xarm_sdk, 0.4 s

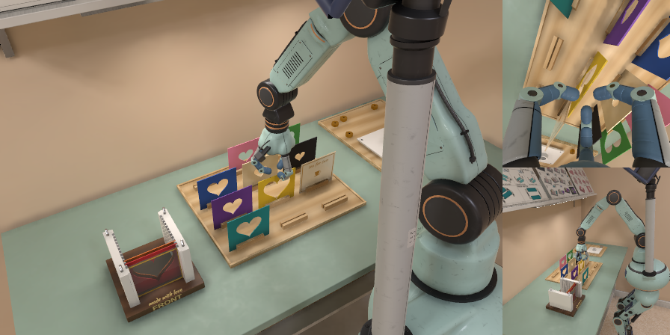R 435 96 122, 1 1 -100, 100 1 1, 25, tips 0 -20 132, 18 10 133, -18 11 132. Base. Camera -340 584 876, 69 -37 -62, -49 -87 -4
arm.set_servo_cartesian([435.5, 96.3, 121.6, 179.7, -0.3, 90.3])
arm.set_gripper_position(149)
arm.move_thumb(0.0, -19.7, 132.3)
arm.move_index(17.7, 9.8, 132.6)
arm.move_middle(-18.2, 10.9, 132.3)
base.move(0.0, 0.0, 0.0)

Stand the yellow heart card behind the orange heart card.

arm.set_servo_cartesian([435.4, 96.6, 105.9, 179.7, -0.2, 90.3])
arm.set_gripper_position(103)
arm.move_thumb(0.0, -18.2, 131.7)
arm.move_index(14.0, 7.9, 131.5)
arm.move_middle(-14.8, 8.6, 131.2)
base.move(0.0, -0.1, 0.0)
